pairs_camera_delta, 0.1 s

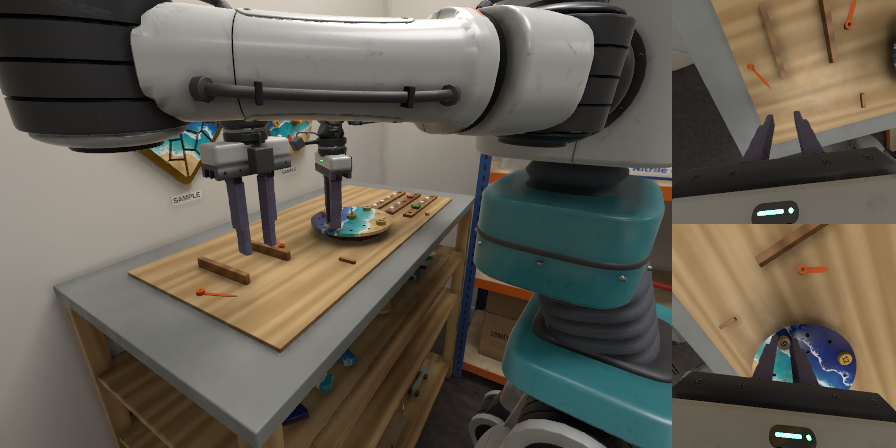R -6 -5 805, 2 94 34, -33 -32 89, 23. L -131 31 543, 2 94 35, 68 -27 68, 37. Base. Camera 334, -2 -94 -35

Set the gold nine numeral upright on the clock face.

R: position x=+0 y=+3 z=+1 grip=-23 | L: position x=+0 y=+0 z=+0 | base forward=+0 left=+0 turn_left=+0.0
